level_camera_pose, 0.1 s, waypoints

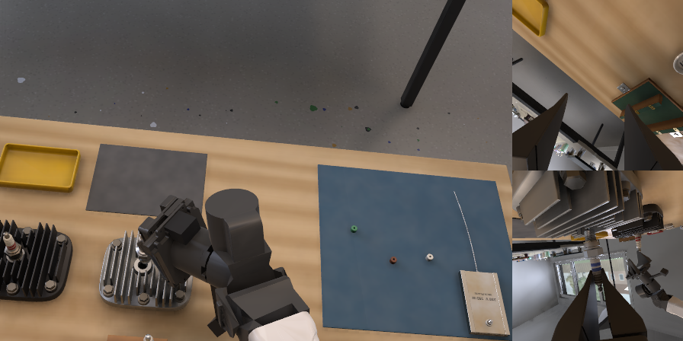R -58 734 374, -75 39 53, -57 1 -82, 11. L -488 712 496, 21 85 48, -88 38 -29, 75. Camera 832, 10 82 57, 99 -12 0
R485683344425539553443501418011 L378678374521585548412538471075

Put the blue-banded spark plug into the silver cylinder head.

R485684344425539554443502418001
